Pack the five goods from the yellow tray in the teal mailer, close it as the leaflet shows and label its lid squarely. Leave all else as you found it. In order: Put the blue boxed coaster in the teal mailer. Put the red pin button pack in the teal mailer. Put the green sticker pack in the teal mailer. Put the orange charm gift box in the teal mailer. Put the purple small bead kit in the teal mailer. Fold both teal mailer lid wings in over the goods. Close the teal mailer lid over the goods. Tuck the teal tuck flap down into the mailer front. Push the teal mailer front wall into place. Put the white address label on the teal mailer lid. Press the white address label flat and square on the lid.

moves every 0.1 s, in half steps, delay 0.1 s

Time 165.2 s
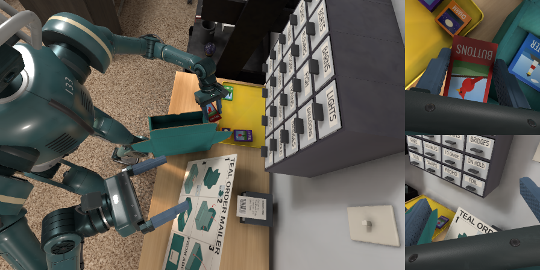C569 R499614265590507543542464417110e428669201 L529701344524586456411501454053e462684413

L406494429500538503500
L420500438499532501500
L437506452499526501500
L464506474
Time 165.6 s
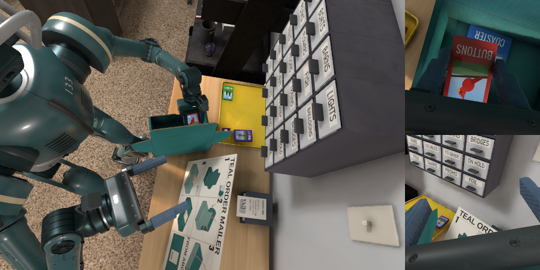C569 R498614265590507543542464417110e428669201 L511701330512587452403501477053e462686410

L487502490
hold
L500500500500502500500
hold
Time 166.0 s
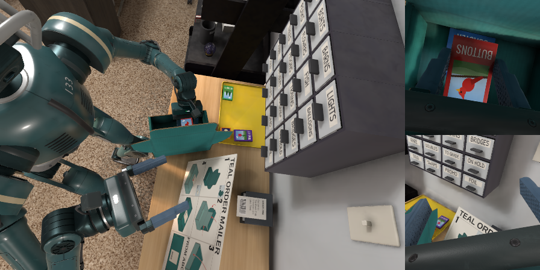C569 R499614265590507543542464417110e428669201 L507702328509587451402500481053e462687410

L501500501500500500500
L501504499
L501526496
L500552489e479520493
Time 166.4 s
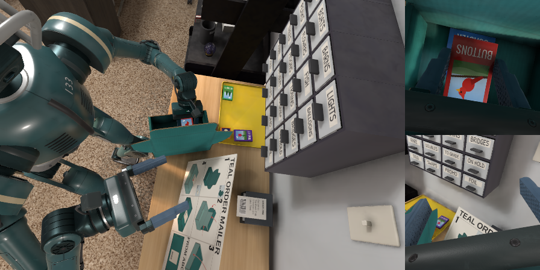C569 R498614265590507543542464417110e428669201 L508702328509587451402500481053e462687410

L500572486e472526491
L499580487e470524492
L500568492500498500500
L500550497
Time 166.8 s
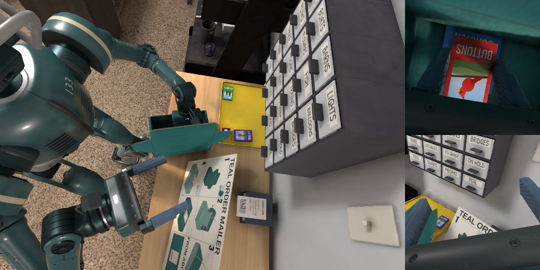C569 R499614265590507543542464417110e428669201 L508717326509587451402500481053e456692408

L500526500
hold
hold
hold
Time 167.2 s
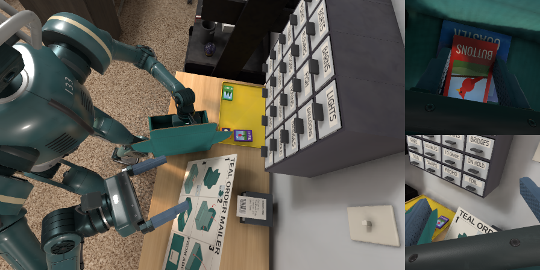C569 R498614265590507543542464417110e428669201 L508722325509587451402500480053e455692408

L500500500500500500515
hold
hold
hold
hold
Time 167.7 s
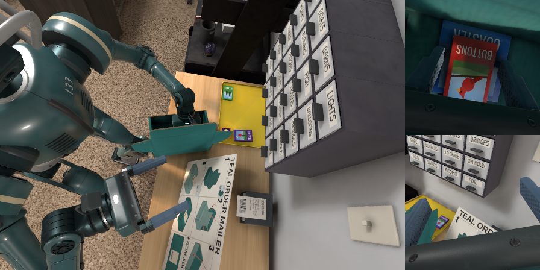C569 R498614265590507543542464417110e428669201 L508722325509587451402500480068e455692408

hold
L501472507500498500526
L503444517499494501500
L508424531497484503500
L513420545496472504500
